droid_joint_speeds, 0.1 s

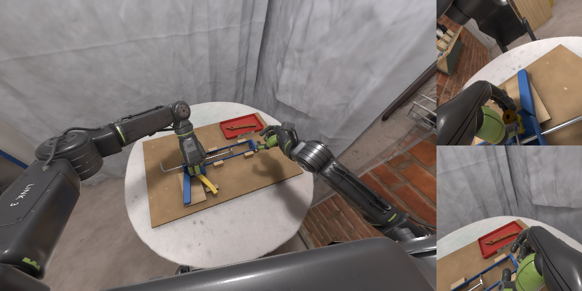R joints -1 49 -15 128 20 -53 96, 468 -222 148, 42 62 -67, 83 -56 -1, 18, tips 17 24 106, 17 70 108, 6 44 74, -10 40 66, -22 39 59. L joints 73 12 -92 62 112 -92 -115, 431 34 66, 1 -1 -100, 96 29 1, 19, tips 16 -30 124, 24 -62 125, 6 -65 125, -10 -43 56, -22 -42 51. Torso joints 423. Base. Head -9 52. Camera 97 -14 625, 61 -10 -79, -16 -99 0

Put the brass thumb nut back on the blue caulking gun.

[0.00, -0.01, -0.01, 0.01, -0.01, -0.01, 0.00, 0.81, 0.000, 0.000, 0.000, 0.000, 0.000, 0.000, 0.000, 0.000, 0.000, 0.000, 0.000, 0.000, 0.000, 0.000, 0.000, 0.06, -0.34, -0.15, -0.22, -0.36, -0.49, -1.09, 0.96, 0.000, 0.000, 0.000, 0.000, 0.000, 0.000, 0.000, 0.000, 0.000, 0.000, 0.000, 0.000, 0.000, 0.000, 0.000, 0.000, 0.000, 0.000, 0.00, 0.00, 0.00]
